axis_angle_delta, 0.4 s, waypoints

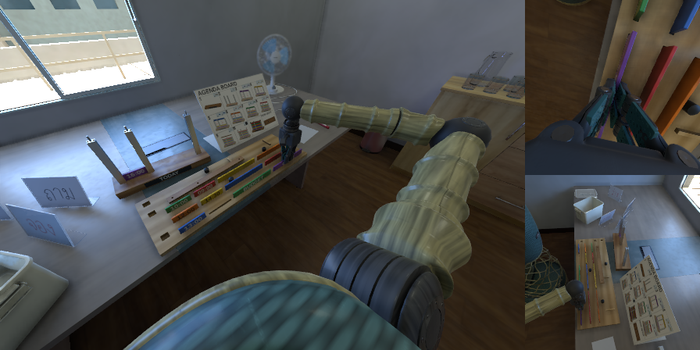R 562 -519 43, 0 0 -100, 99 12 0, 5. Camera 116 -50 545, 58 -43 -69, -59 -81 0

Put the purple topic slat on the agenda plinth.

position: 0.1 0.0 1.2; rotation: -0.99 -0.07 -0.09 0.1; gripper: 0.0
